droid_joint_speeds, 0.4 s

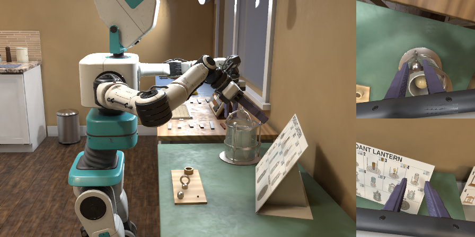R joints 92 65 -74 122 -124 79 61, 562 -292 342, 76 -5 -64, -7 -100 0, 42. L joints 84 35 -72 66 -101 101 140, 582 274 196, 0 0 -100, 94 35 0, 34. Torso joints 397. Base. Camera 182 -1510 682, 8 96 -27, 100 -8 1

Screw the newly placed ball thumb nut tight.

[0.00, 0.00, 0.00, 0.00, 0.00, 0.00, 0.00, 0.67, 0.04, 0.01, -0.08, -0.01, 0.06, -0.04, -2.03, 1.00, 0.000, 0.000, 0.000, 0.000]
